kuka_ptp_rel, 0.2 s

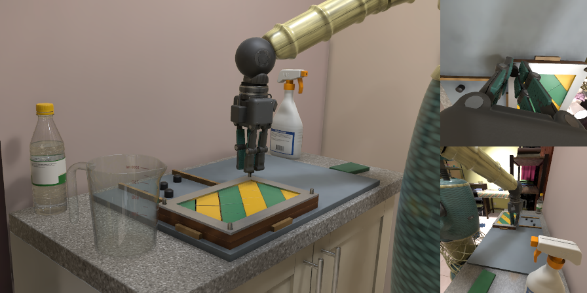R joints 134 18 58 115 -54 -62 -15, 577 62 79, -1 1 -100, -100 0 1, 15. Torso joints 477. Camera -199 655 339, 81 -54 -23, -54 -84 3

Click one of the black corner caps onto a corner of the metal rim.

PTP_REL {A1 -0.16, A2 -0.15, A3 -0.22, A4 0.08, A5 -0.22, A6 0.34, A7 0.12}
GRIP(7.3)
